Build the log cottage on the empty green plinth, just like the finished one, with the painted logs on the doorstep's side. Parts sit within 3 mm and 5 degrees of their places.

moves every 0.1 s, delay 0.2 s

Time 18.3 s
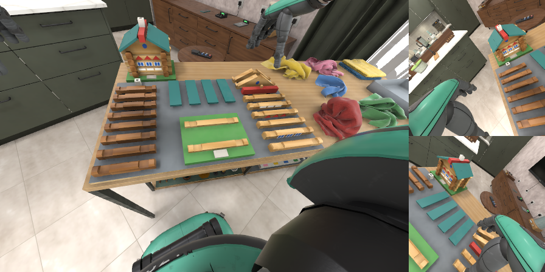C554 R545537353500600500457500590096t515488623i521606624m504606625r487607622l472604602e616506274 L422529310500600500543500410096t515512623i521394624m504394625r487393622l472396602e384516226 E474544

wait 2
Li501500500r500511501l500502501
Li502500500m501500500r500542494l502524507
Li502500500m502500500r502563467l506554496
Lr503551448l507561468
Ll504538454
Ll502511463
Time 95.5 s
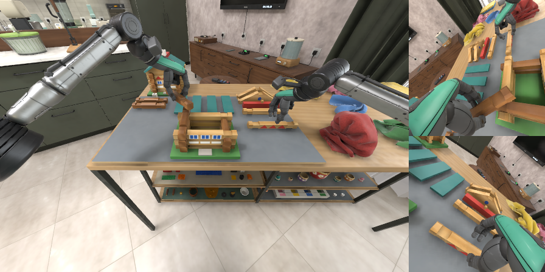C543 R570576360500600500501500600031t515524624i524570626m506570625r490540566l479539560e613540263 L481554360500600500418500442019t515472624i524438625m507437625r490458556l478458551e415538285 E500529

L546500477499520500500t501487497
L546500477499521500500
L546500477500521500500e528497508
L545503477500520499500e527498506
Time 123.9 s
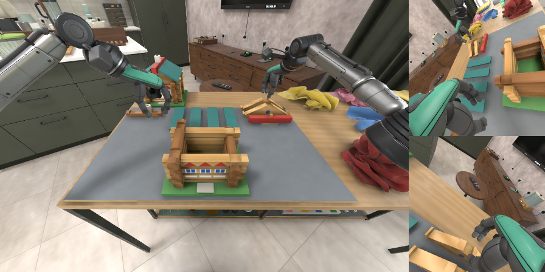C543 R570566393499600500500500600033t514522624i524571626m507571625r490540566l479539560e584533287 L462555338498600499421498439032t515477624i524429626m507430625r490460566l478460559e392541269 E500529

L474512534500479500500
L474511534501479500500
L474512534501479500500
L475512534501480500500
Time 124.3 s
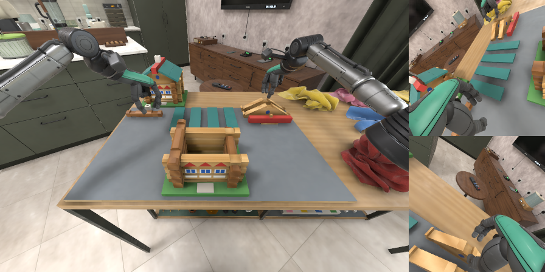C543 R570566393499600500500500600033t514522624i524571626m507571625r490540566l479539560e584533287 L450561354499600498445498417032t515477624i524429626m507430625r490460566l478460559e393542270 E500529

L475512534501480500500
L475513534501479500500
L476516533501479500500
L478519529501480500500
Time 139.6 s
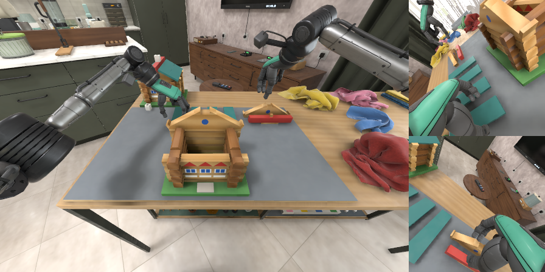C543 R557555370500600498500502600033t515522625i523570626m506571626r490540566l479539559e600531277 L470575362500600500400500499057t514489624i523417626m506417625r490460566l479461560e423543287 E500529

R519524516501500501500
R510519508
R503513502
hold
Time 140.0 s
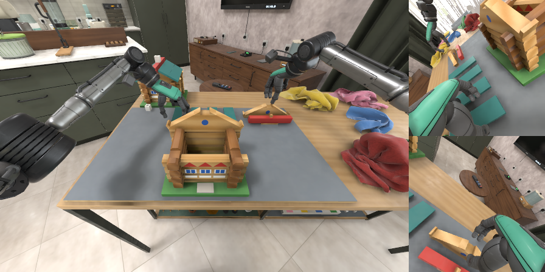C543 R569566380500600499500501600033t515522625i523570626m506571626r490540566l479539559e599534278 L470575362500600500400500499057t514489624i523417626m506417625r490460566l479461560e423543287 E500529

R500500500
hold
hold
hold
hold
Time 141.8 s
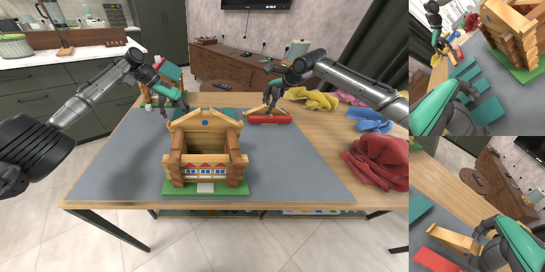C543 R570576381499600499501501600033t515522625i523570626m506571626r490540566l479539559e599538278 L470576362500600500400500499057t514489624i523417626m506417625r490460566l479461560e423543288 E500529

hold
R500500500t500507500i500494500m500494500
hold
R500501499t500506500i500494500m500494500
R500501499t500504499i500497499m500498499
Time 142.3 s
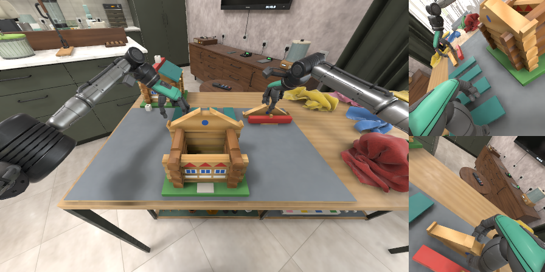C543 R570577381499600499501501600027t515525625i523568626m506568626r490540566l479539559e599539278 L470576362500600500400500499057t514489624i523417626m506417625r490460566l479461560e423543288 E500529

Rt501513496i500494498m500494497r500500498l500500499
R500499500t502521493i499490497m499491496r500500497l501500497
Rt502521493
R500497500i498489497m499490496r500500497l501501497
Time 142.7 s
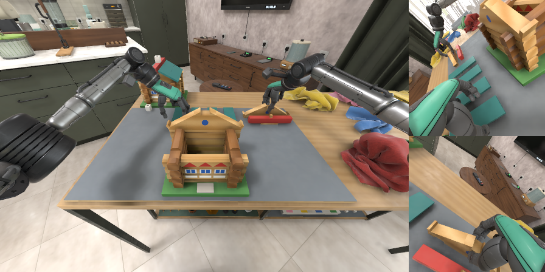C543 R570577381499600499501501600020t515529624i524564625m507564625r490540565l479539559e599539278 L470576362500600500400500499057t514489624i523417626m506417625r490460566l479461560e423543288 E500529

R500496500r500500497l501500498
R499493499t502519494l500500498
R498485498t502518494i499490497m500491497r500500497l500500498
R497475496m500492497l500500498
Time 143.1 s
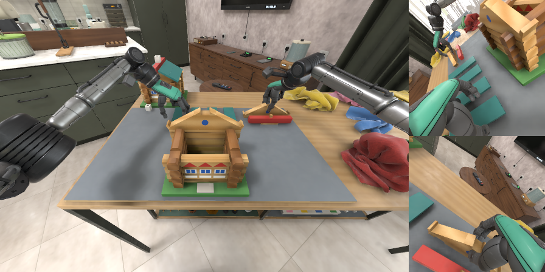C543 R570576381499600499501501600019t515530624i523564625m506564625r490540561l479540555e599538278 L470576362500600500400500499057t514489624i523417626m506417625r490460566l479461560e423543288 E500529

R491464489t502517495i499491497r500501497l500501498
R485457482t502516495l500501498e506482496
R478455474
R474458469500500499500m500493497r499501499l500501499 L500499499
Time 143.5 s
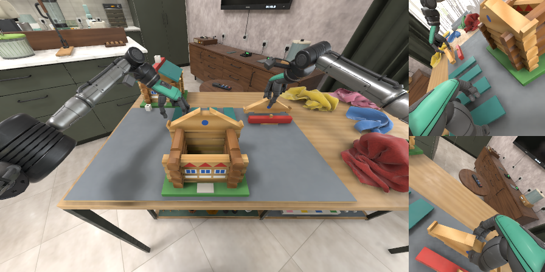C543 R568566378499600499501501600019t515530624i524564625m506564625r491541558l479540553e600534277 L470576362500600500400500499057t514489624i523417626m506417625r490460566l479461560e423543287 E500529

R470463465t501515495l500501499
R468466463r499501499
R467469461
R466471460t502517495r500502499
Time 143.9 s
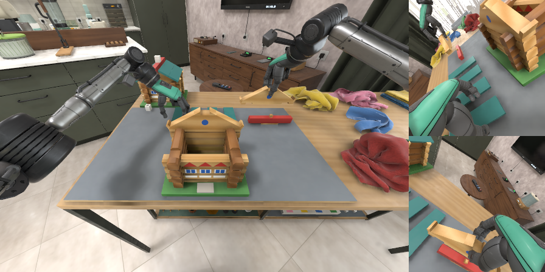C543 R559551368500600500501500600019t515530624i524564625m507564625r490542557l478541551e602529275 L470575362500600500400500499057t514489624i523417626m506417625r490460566l479461560e423543288 E500529

R465473459e498486500
R464474458e496485501
R464476458e493484503
R464477458
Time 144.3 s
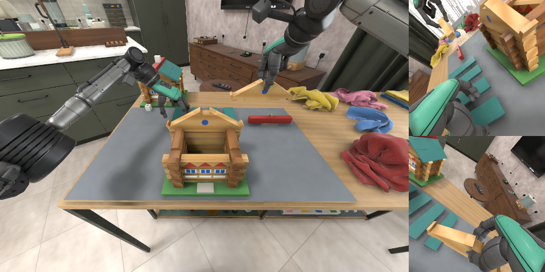C543 R544538350500600500501500600019t515530624i524563625m507564625r490543556l478542551e603523274 L470575362500600500400500499057t514489624i523417626m506417625r490460566l479461560e423543287 E500529

R464479458
R463480457
R462482456499499500500
R462485456e484473504
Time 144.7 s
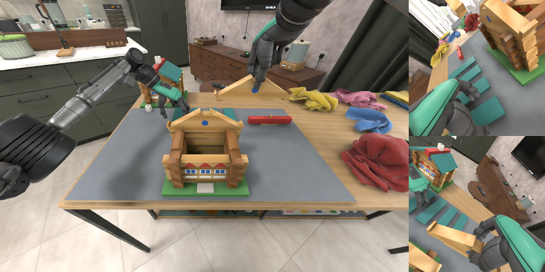C542 R529529333500600500501500600019t515530624i524563625m507564625r490543556l478542551e598518277 L470576362500600500400500499057t514489624i523417626m506417625r490460566l479461560e423543288 E500529

R461490456e484462497
R462496455e485461494
R464509456e482474499
R466519460e482479500
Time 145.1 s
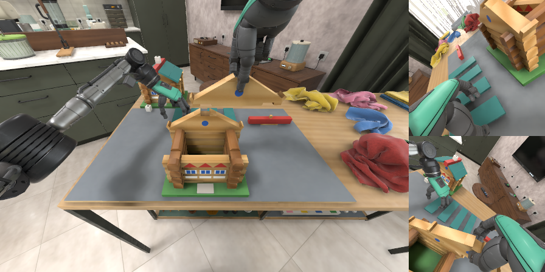C542 R516525318500600500500500600019t515530624i524563625m507564625r490543556l478542551e593509277 L470576363500600500400500499057t514489624i523417626m506417625r490460566l479461560e423543288 E500529

R474532470e487489502
R483539479t503518494m499492497e491498504
R492537489e495507506
R496529495e499508505
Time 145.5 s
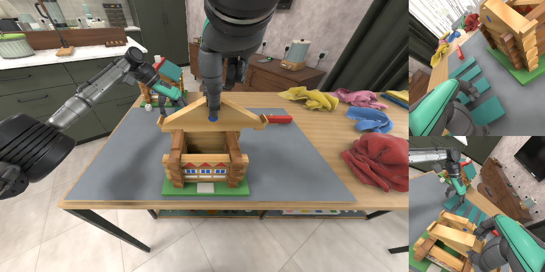C543 R503531302501600500500500600019t515530624i524563625m507564625r490543556l478542551e587500277 L470575362500600500400500499057t514489624i523417626m506417625r490460566l479461560e423543288 E500529

R499515499
Rt502518495i499490497
R500499499
hold
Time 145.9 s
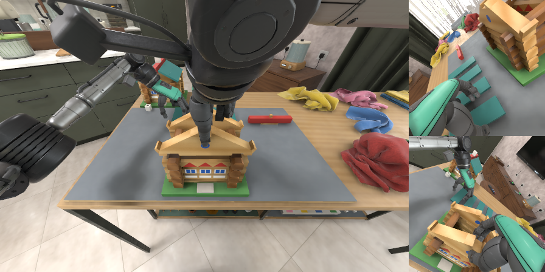C543 R500543299500600500500500600019t515530624i524564625m506564625r490543556l478542551e585502279 L470576362500600500400500499057t514489624i523417626m506417625r490460566l479461560e423543287 E500529

hold
R500503500
R501506500501500501500t502517495i498491498m500493498
R501508499
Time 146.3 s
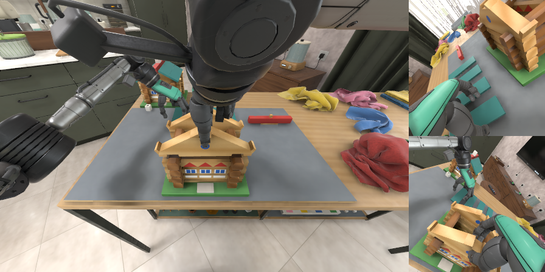C543 R500544299500600500500500600019t515530624i524564625m506564625r490543556l478542551e585503279 L470575362500600500400500499057t514489624i523417626m506417625r490460566l479461560e423543288 E500529

R501508499t502516495
R500507500t502515496i499491497
R500506500t502513496i499492497m499494497
hold
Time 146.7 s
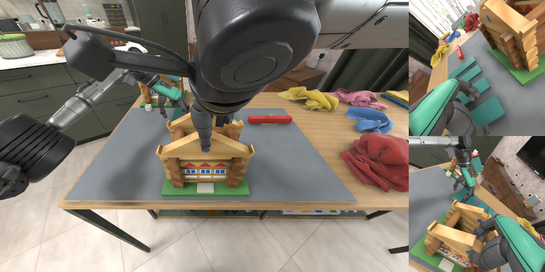C543 R500547299499600501500499600019t515530624i523564626m507564625r490543556l478542551e586504279 L470575362500600500400500499057t514489624i523417626m506417625r490460566l479461560e423543288 E500529

Rt501512497
Rt502515496i499490497m500491497
Rt502519494i498488496m500490496
Rm499489496
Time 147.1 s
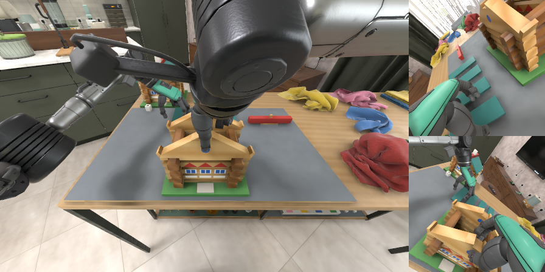C543 R500547299499600501501499600019t515531624i524564625m506565625r490543556l478542551e586504279 L470576362500600500400500499057t514489624i523417626m506417625r490460566l479461560e423543288 E500529

R500501499i498488496
R500497499
R500494499
R500492499
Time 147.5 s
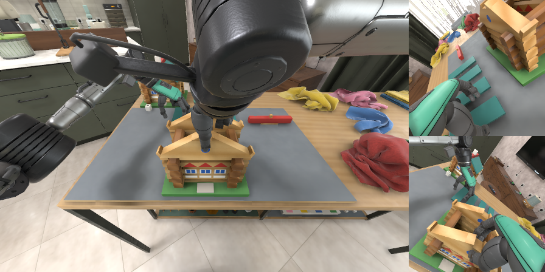C543 R500547299499600501500499600019t515530624i523564625m506564625r490543556l478542551e586504279 L470576362500600500400500499057t514489624i523417626m506417625r490460566l479461560e423543288 E500529

R500492500m500491497
R500494500
hold
hold
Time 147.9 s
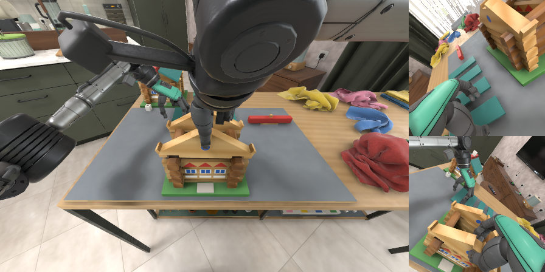C543 R500544299499600501500499600019t515530624i523564625m506564625r490543556l478542551e586503279 L470575362500600500400500499057t514489624i523417626m506417625r490460566l479461560e423543288 E500529

R500499499t501518494i499490497m500492497
hold
hold
R499501499503500499500t501517495
R499502498506500498500
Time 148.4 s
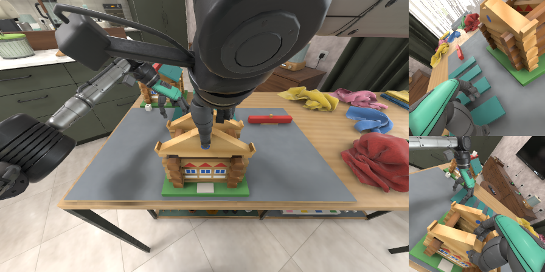C543 R500544299499600501500499600019t515530624i523564625m507564625r490543556l478542551e586503279 L470575362500600500400500499057t514489624i523417626m506417625r490460566l479461560e423543288 E500529

R499503498506500499500
R500503499504500499500
R500505500
R500507499
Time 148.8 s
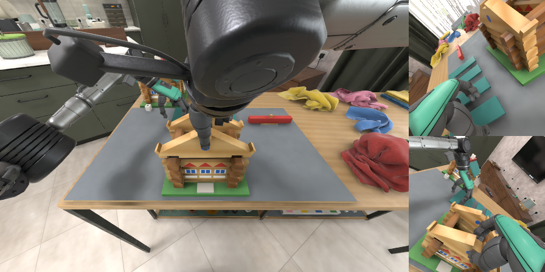C543 R500545299501600506500494600019t515530624i523564625m507564625r490543556l478542551e585502279 L470575362500600500400500499057t514489624i523417626m506417625r490460566l479461560e423543288 E500529

R500507499
R500505500
R500503500
hold
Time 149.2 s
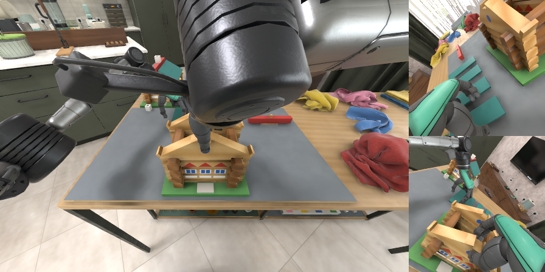C543 R500548299502600508500492600019t515530624i523564625m507564625r490543556l478542551e585503280 L470576362500600500400500499057t514489624i523417626m506417625r490460566l479461560e423543288 E500529

hold
R500500499t501512496i499493498m500495498
R500501499t500504499i500498499m500498499
R500500499t500499500i500501500m500501500
Rt500499500i500501500m500501500
R500499500t500498500i500502500m500502500
R500496500t500498500i500502500m500502500
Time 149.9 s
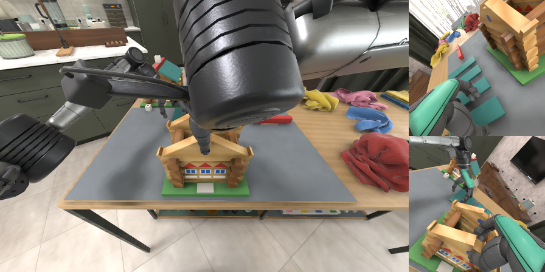C543 R500548299502600508500492600022t515528624i524565625m507565625r490543556l478542551e584503280 L470576362500600500400500499057t514489624i523417626m506417625r490460566l479461560e423543288 E500529

R501487499500498500500t500494500i500506500m500506500r500499501l500499501e504494495
R502476500500495500500t500489500i500511500m500510500r500500503e508492492
R505465503500488500500t500485500i500515500m500515500r500499504l501498505e515496489
R509461508499483500500r500497505l501499504e523501487
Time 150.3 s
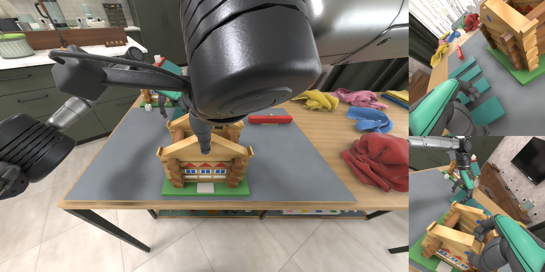C543 R500543299501600508497492600034t515522624i524572625m507572625r490543557l478541552e586501278 L470575362500600500400500499057t514489624i523417626m506417625r490460566l479461560e423543287 E500529

R518471517499480499500r500498506l501498504
R525483526499479499500r500500504l500500504
R529499531499479499500r500501503l500500504
R529510531499479500500r500500502l500500502
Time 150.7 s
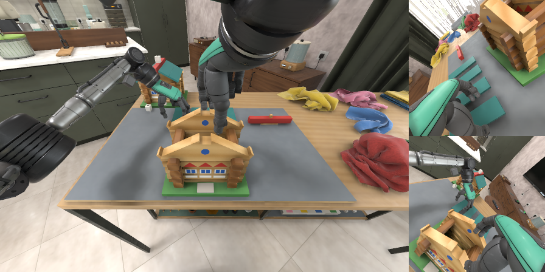C542 R507532305501600507472494596056t515511624i524583625m507583625r490541564l479539557e597505273 L470576362500600500400500499057t514489624i523417626m506417625r490460566l479461560e423543288 E500529

R528518531499479500500l500500501
R526520531500479499500r500499501
R524522532500480499500
R521523532499480499500
